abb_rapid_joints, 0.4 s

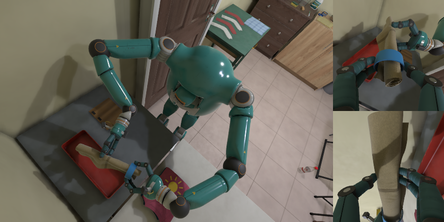R joints 104 63 -105 118 -15 -65 -60, 636 -126 199, 97 23 -11, -10 -4 -99, 43, tips 0 -32 145, 12 28 147, -12 29 147. L joints 83 44 -47 64 -52 65 -133, 617 18 192, 0 -90 -43, -91 -18 38, 57, tips 0 39 146, 12 -35 146, -12 -34 147. Torso joints 437. Base. Camera 692 68 924, -49 -13 -86, -56 81 20
T_ROB_R: MoveAbsJ [104.4,63.3,-105.1,118.1,-15.0,-64.8,-60.1], vmax, fine, tool0;
T_ROB_R: g_MoveTo 43.4;
T_ROB_R: Set_thumb [0.0,-31.8,145.2];
T_ROB_R: Set_index [11.5,28.4,146.5];
T_ROB_R: Set_middle [-11.5,28.9,146.8];
T_ROB_L: MoveAbsJ [83.2,44.2,-47.3,64.2,-52.3,64.9,-133.5], vmax, fine, tool0;
T_ROB_L: g_MoveTo 56.9;
T_ROB_L: Set_thumb [0.0,39.4,145.6];
T_ROB_L: Set_index [11.5,-35.0,146.5];
T_ROB_L: Set_middle [-11.5,-34.3,146.7];
Set_torso [437.5];
Set_base [0.0,0.0,0.0];

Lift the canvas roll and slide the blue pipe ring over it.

T_ROB_R: MoveAbsJ [104.4,63.3,-105.1,118.1,-15.0,-64.8,-60.0], vmax, fine, tool0;
T_ROB_R: g_MoveTo 28.6;
T_ROB_R: Set_thumb [0.0,2.9,131.3];
T_ROB_R: Set_index [11.5,1.8,136.9];
T_ROB_R: Set_middle [-11.5,0.9,137.0];
T_ROB_L: MoveAbsJ [86.6,38.2,-48.8,59.5,-54.2,63.1,-132.3], vmax, fine, tool0;
T_ROB_L: g_MoveTo 42.0;
T_ROB_L: Set_thumb [0.0,29.7,144.5];
T_ROB_L: Set_index [11.5,-28.1,145.8];
T_ROB_L: Set_middle [-11.5,-26.7,145.7];
Set_base [0.1,0.0,0.0];
